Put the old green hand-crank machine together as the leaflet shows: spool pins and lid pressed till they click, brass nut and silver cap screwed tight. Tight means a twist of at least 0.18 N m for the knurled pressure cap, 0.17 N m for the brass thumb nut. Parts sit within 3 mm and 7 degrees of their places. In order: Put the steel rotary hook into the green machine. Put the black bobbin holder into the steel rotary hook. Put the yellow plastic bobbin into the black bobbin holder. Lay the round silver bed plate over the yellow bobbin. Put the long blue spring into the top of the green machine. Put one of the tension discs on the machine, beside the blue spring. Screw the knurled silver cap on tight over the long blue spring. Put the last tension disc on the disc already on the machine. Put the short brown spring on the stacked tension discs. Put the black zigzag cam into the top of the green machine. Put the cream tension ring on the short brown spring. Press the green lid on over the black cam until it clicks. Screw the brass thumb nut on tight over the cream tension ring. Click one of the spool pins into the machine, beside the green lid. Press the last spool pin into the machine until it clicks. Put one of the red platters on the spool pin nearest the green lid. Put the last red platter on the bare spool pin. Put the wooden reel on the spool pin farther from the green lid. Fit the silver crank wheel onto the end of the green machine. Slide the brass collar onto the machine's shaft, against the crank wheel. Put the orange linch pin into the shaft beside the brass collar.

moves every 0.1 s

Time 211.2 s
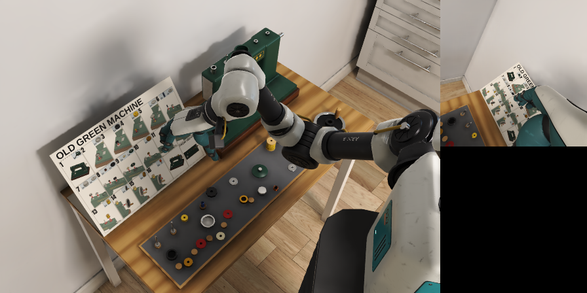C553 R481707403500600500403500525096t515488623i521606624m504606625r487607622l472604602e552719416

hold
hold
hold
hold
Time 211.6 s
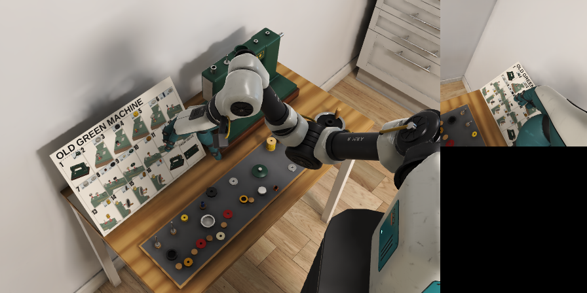C553 R483707404500600500403500525096t515488623i521606624m504606625r487607622l472604602e552719416

hold
hold
hold
hold
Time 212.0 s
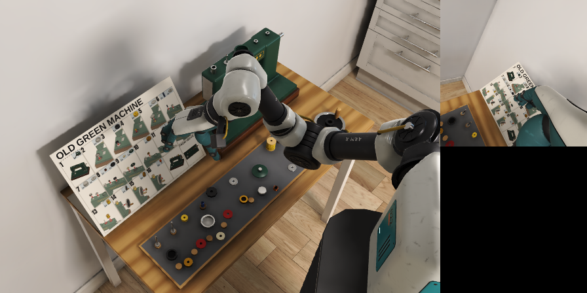C553 R482707403500600500403500525096t515488623i521606624m504606625r487607622l472604602e552719416

R501498498
R500499497499500501500
R499499495
R499499494497499502500
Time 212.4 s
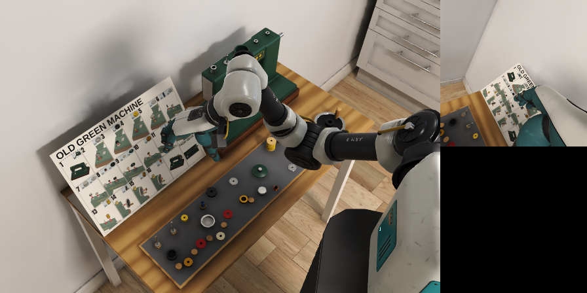C553 R482707403499600499403499525096t515488623i521606624m504606625r487607622l472604602e553719416

R498499492496499503500
R498499490494499504500
R497499487492498505500
R497499485491498506500
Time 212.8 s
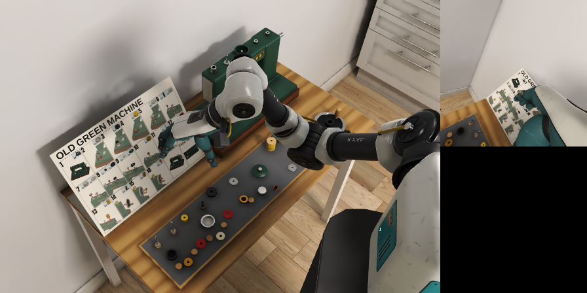C553 R480707399494599491403496523096t515488623i521606624m504606625r487607622l472604602e554720416

R497498483489498506500
R498497480487498506500
R499495478484498507500
R500493476482498507500
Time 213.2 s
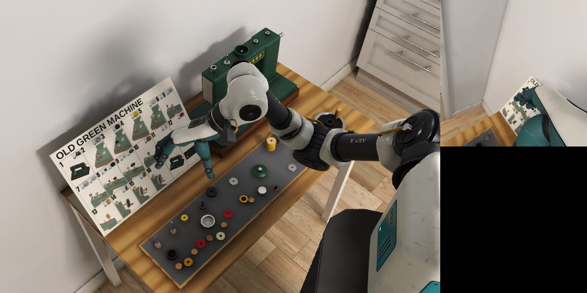C553 R479706390485594470403491522096t515488623i521606624m504606625r487607622l472604602e558722417

R501491475479498507500
R502489473477498506500
R504485473474499505500
R506481474471499505500
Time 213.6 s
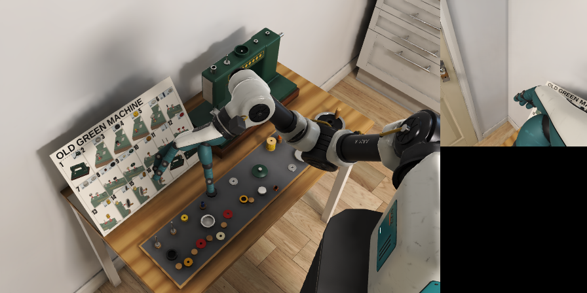C553 R479701379478578441403490523096t515488623i521606624m504606625r487607622l472604602e564724418

R508477476468500504500
R510473479465500502500
R511469483463500500500
R511466489460500499500
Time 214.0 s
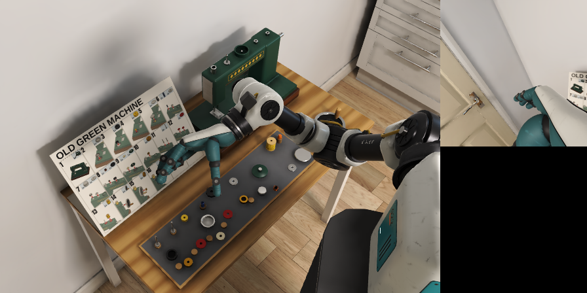C553 R482690371476546414403498526096t515488623i521606624m504606625r487607622l472604602e571726419

R510464496457501497500
R510462504454501494500
R509462513452501491500
R508465520450500488500
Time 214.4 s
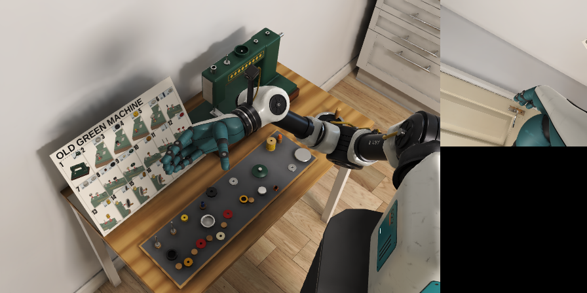C553 R487671373476481405405524520096t515488623i521606624m504606625r487607622l472604602e580727420

R506471527448499486500
R504479532447497483500
R501488537444495480500
R500498540443493478500
